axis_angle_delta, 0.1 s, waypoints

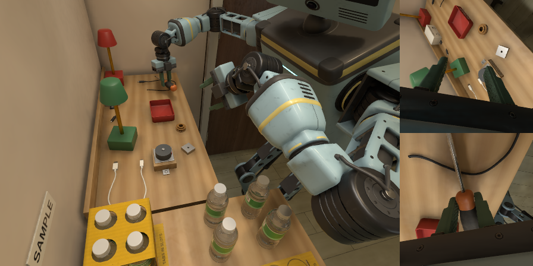R 434 -482 61, -5 13 -99, -95 -31 0, 27. L 409 -12 272, 25 -67 -70, -24 66 -71, 60. Base. Camera 651 497 631, -30 -68 -67, -94 34 7

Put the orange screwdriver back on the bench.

right position: 0.0 -0.9 -2.1; rotation: 0.95 0.29 0.10 1.4; gripper: 0.0
left position: -0.1 0.0 0.0; rotation: 0.77 -0.63 -0.06 0.2
base: 0.0 0.1 0.0
